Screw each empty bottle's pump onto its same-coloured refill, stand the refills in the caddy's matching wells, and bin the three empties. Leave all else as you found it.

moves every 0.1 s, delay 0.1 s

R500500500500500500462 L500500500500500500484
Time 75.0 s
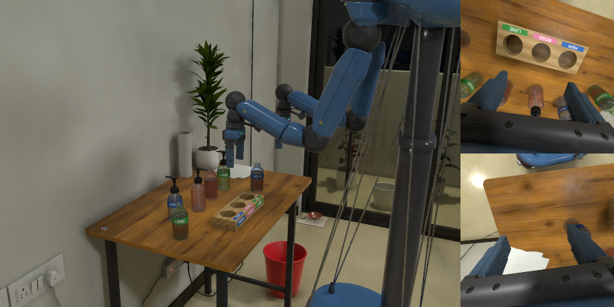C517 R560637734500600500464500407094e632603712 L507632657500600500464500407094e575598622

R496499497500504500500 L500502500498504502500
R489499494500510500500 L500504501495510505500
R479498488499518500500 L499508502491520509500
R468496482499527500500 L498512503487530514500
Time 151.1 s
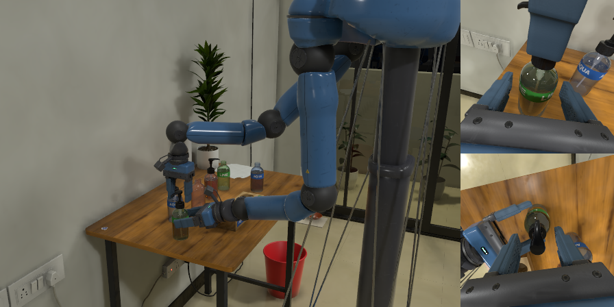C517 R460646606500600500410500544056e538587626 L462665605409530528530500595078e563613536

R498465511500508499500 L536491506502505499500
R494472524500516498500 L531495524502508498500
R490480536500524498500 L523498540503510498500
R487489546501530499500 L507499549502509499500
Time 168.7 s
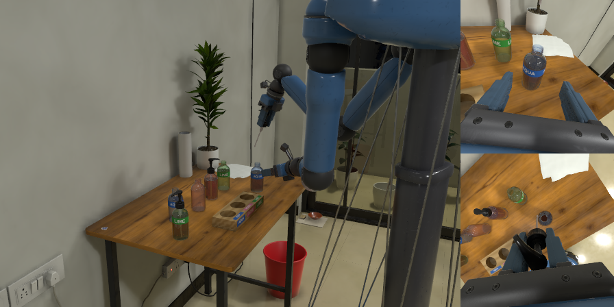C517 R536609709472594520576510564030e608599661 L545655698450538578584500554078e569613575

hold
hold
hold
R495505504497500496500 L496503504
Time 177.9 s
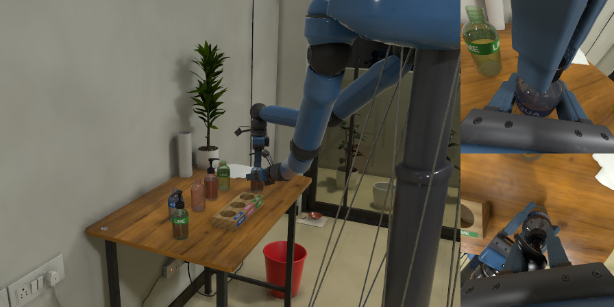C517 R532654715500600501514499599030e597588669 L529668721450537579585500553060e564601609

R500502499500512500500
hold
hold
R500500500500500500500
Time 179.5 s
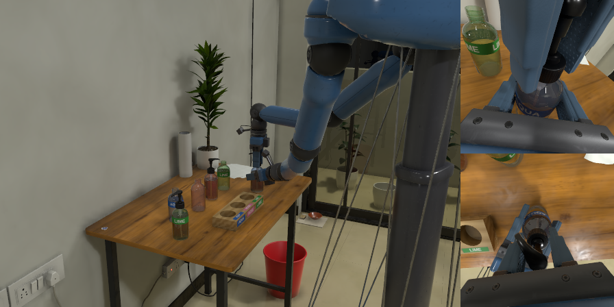C517 R532655715500600500522500597039e597588669 L529668721450537578585500553060e564601609

R500501500500449500500
R500501499500446500500
R500500499500446500500
R500499500500446500500
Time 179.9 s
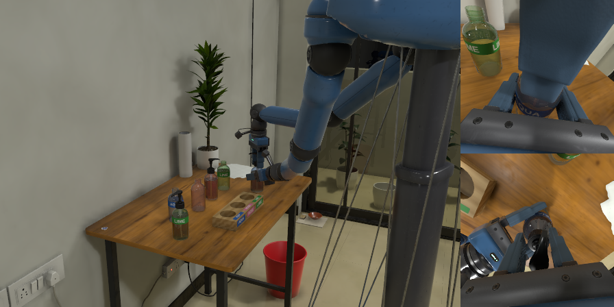C517 R532655715500600500455500589039e597588669 L529668721450537578585500553060e564601609

R500500500500447500500
R500500500500447500500
R500500500500446500500
R500499501500446499500
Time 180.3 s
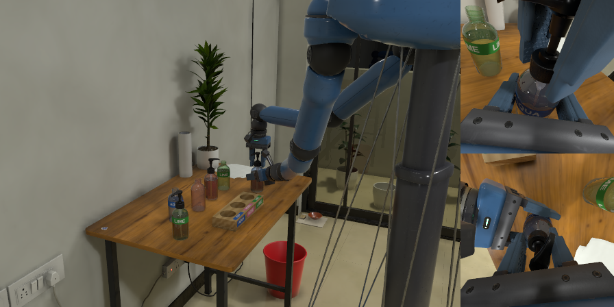C517 R532655715500600500404500528039e598588669 L529668721450537578585500553060e564601609

R500499501500447499500
R500500500500447500500
R500500499499446500500
R500500500500446500500
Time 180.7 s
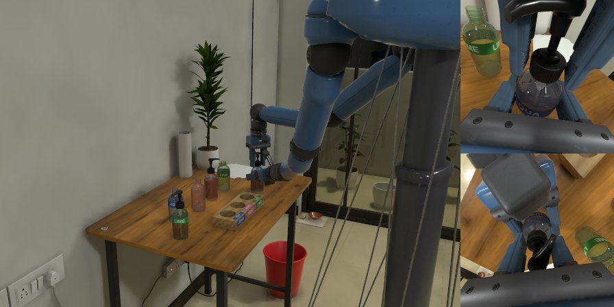C517 R532655715500600500414500449039e598588669 L529668721450537578585500553060e564601609

R500500500500446500500
R501500500500446499500
R500499500500447500500
R500500500500447500500
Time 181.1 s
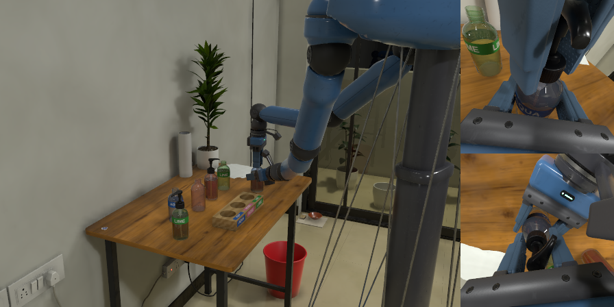C517 R532655715500600500478500402039e597588669 L529668721450537578585500553060e564601609

R500500500500446500500
R500499500500446500500
R500499500500446500500
R500500500500448500500
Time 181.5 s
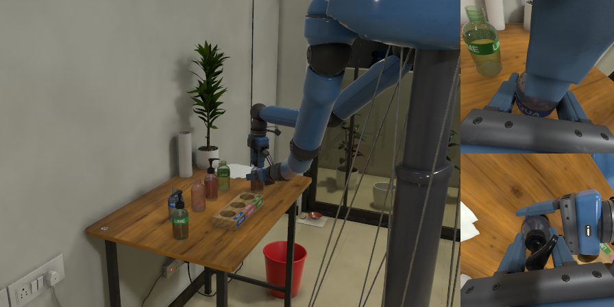C517 R533655715500600500556500417039e598588669 L529668721450537578585500553060e564601609

R500500501500465500500
R500500501500486500500
hold
hold
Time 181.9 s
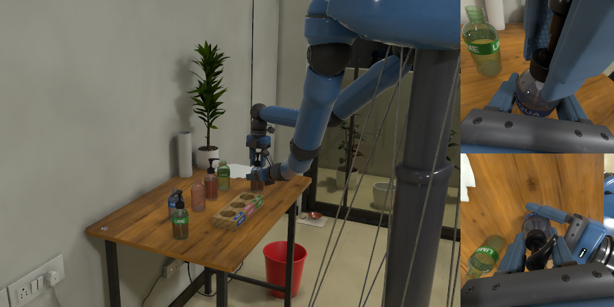C517 R533655715500600500586500448039e598588669 L529668721450537578585500553060e564601609

R500500500500501500461
hold
hold
hold
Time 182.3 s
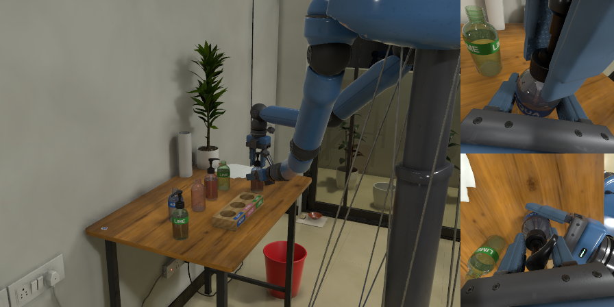C517 R533655715500600500585500447039e598588669 L529668721450537578585500553060e564601609

hold
R500500499
hold
hold
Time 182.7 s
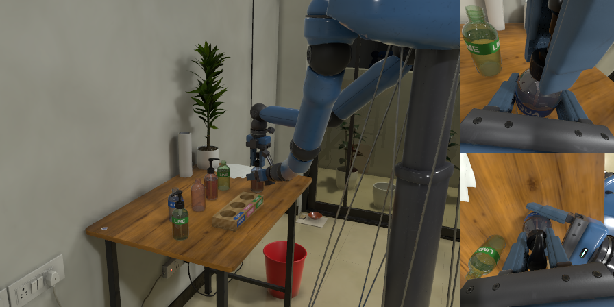C517 R532655715500600500585500447030e598588669 L529668721450537579585500553060e564601609

R500500499500501499500
R500500499500519499500
R501500499500542500500
R501500499500554500500
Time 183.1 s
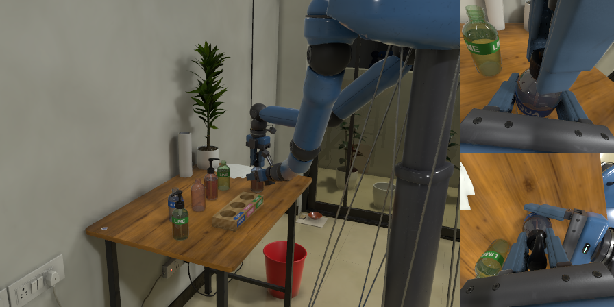C517 R532655715500600500572500431030e597588669 L529668720451537579585500553060e564601609

R501500500500557500500
R500500500499558500500
R500500499499558500500
R500500499500557500500
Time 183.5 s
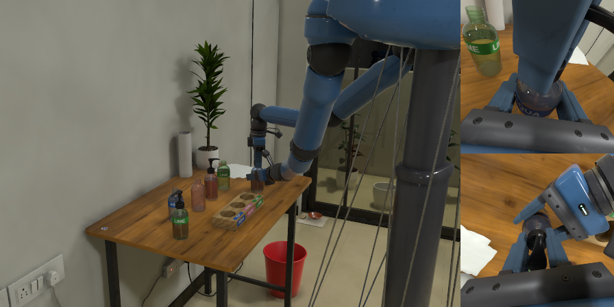C517 R532655715500600500495500400030e598588669 L529668721450537579585500553060e564601609

R500500499500556500500
R500500499499557500500
R500500499499557500500
R501500499500557500500
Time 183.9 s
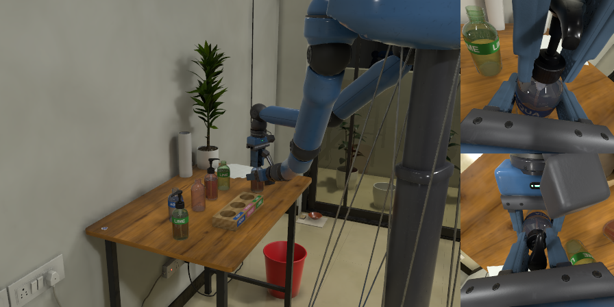C517 R532655715500600500421500439030e598588669 L529668721450537579585500553060e564601609

R500500499500557500500
R500500499499556500500
R500500499499556500500
R500500499500557500500
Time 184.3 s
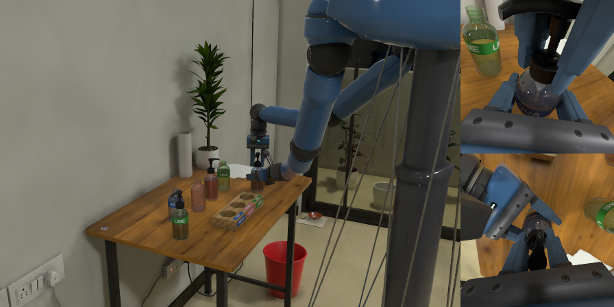C517 R532655715500600500405500531030e597588669 L529668721450537579585500553060e564601609

R500500499500556500500
R500500499500548500500
R500500499500536500500
R500500499500526500500
